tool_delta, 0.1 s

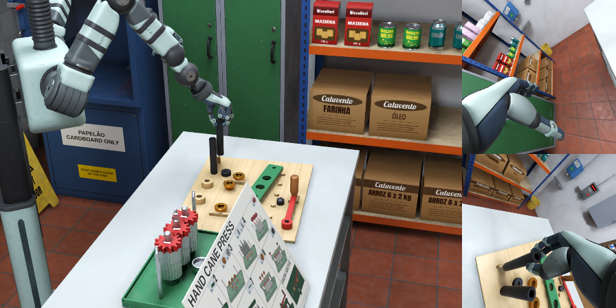R -55 856 1823, 1 100 0, 96 0 28, 13, tips 13 25 104, 21 52 105, 5 48 104, -8 34 50. L -246 767 2241, 0 100 0, -93 0 -36, 81, tips 13 10 103, 18 -89 104, 3 -89 105, -11 -90 102. Base. Camera 1013, -1 47 88, 100 3 0

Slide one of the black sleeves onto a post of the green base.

R456516482500500506487t502511497i498491497m501497499r500500499 L501500500 B500500500
